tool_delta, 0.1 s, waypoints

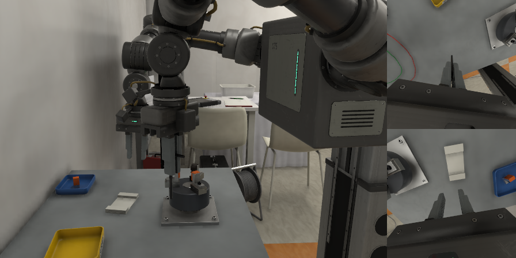R -170 319 945, -5 100 -1, -99 -5 9, 32. L -40 226 594, 1 100 0, 60 0 80, 4. Base. Camera 457, 0 25 97, 100 0 0

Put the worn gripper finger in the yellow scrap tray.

R524408475504499523500 L500500500500501501496 B500500500
